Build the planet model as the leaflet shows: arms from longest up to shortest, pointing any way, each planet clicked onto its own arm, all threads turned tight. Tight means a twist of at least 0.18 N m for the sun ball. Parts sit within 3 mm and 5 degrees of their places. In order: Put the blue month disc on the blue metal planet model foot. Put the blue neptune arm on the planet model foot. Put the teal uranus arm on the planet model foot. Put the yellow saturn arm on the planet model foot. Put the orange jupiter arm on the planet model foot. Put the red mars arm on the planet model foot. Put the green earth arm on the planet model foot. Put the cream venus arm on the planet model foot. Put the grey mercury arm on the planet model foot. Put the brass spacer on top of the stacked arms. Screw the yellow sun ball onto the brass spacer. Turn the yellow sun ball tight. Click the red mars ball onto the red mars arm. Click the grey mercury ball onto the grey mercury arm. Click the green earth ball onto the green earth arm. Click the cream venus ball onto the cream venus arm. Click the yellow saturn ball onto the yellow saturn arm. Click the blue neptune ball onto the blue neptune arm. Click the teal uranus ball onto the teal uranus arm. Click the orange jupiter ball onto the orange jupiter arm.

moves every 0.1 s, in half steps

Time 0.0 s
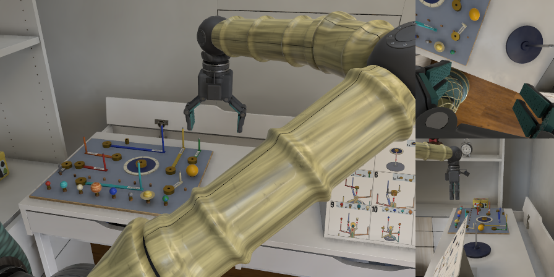C527 R507602464499600500600501491112e565533359

hold
R510494499
R530484497498500498500
R557468492497500494500
R580454491497500488500e509500473
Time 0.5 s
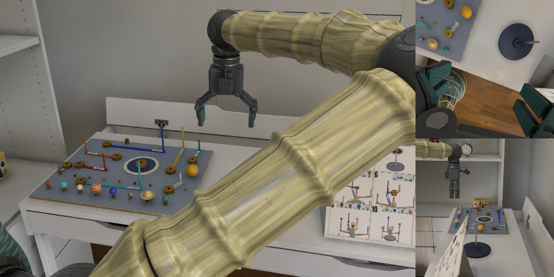C527 R516598463502600499600497491112e566533356

R594446491496500483500e507500473
R600446491494502483500e503494476
R600446491494502483500e501492478
R600444491494500481500e498490482
R598444489494500481500e496490483
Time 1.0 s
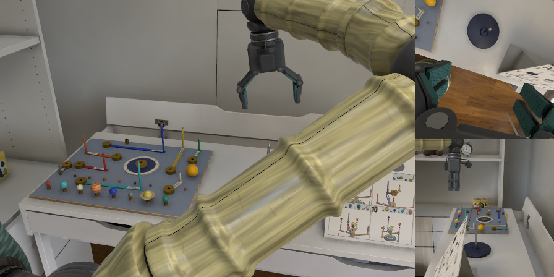C527 R540585461515599495598484491112e567533350

R598444489494502481500e496488485
R600444489494502481500e495488489
R600444491494500481500e493488491
R600444491494500481500e493486495
R598444491494500481500e492486497
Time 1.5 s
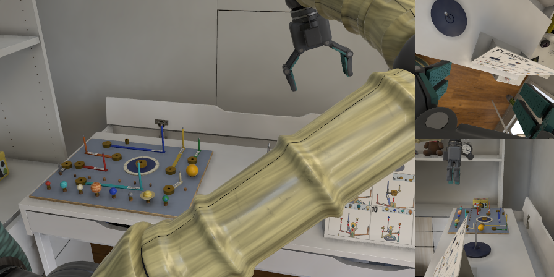C527 R571568459532594489594467491112e566530346

R584452491496500485500e492488497
R561464493497500490500e494492499
R535478496
R512490499
hold
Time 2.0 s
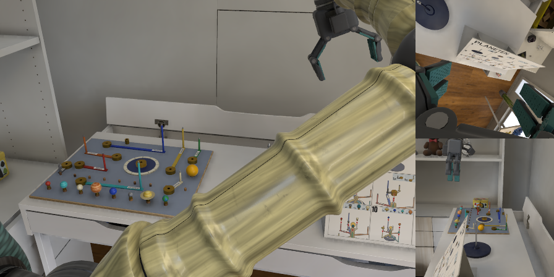C527 R582562457536592487592462492112e566529346

hold
hold
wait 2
R496496502
hold
hold
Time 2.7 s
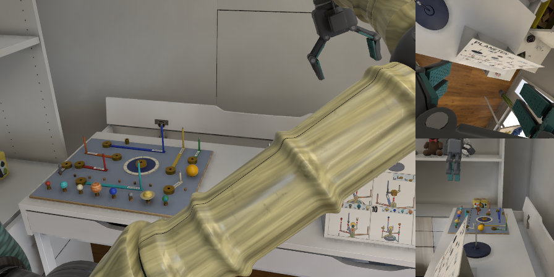C527 R582562458537592487592462492112e565528346

hold
R496502500500500500460
R483508506500500500460
R466518514502500500460
R443532526506500503460e498504514
R426546534510502503475e500506518
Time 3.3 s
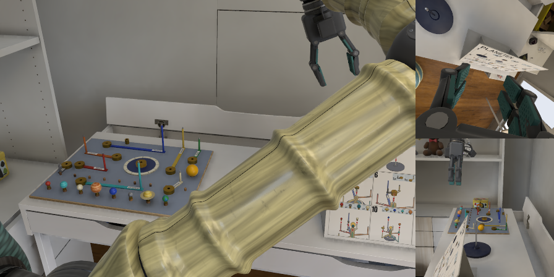C527 R575566461536593489592463491058e565528348

R417552539514502504500e500506518
R413552540515500506500e500504518
R413552538515500508500e498506520
R413552538515500508500e497504522
R413552540517500506500e495504526
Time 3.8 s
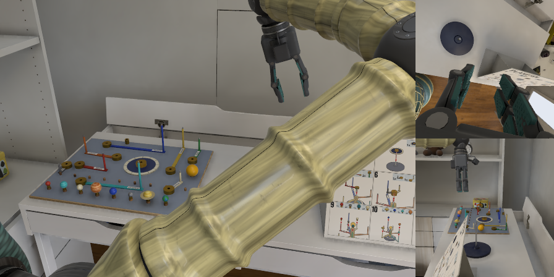C527 R554579470533595500594468486049e564529354

R413552540517500506500e493502527
R413552540515500506500e490502531
R415552541515500506500e488500533
R415554541517500508500e488500535
R413552538517500508500e486498539
